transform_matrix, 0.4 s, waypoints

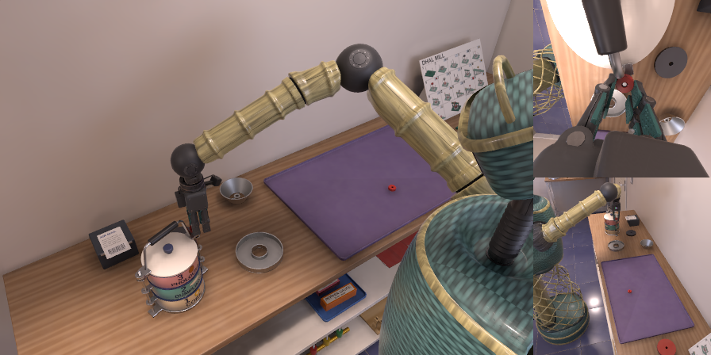R 730 197 209, 0 1 -100, 94 -33 0, 26. Base. Camera -46 583 1087, 59 -49 -65, -65 -76 -3
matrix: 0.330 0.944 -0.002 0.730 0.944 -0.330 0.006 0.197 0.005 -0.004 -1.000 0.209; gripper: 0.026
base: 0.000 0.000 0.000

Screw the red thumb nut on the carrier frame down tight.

matrix: 0.666 0.746 -0.006 0.722 0.746 -0.666 -0.004 0.200 -0.007 -0.002 -1.000 0.209; gripper: 0.039
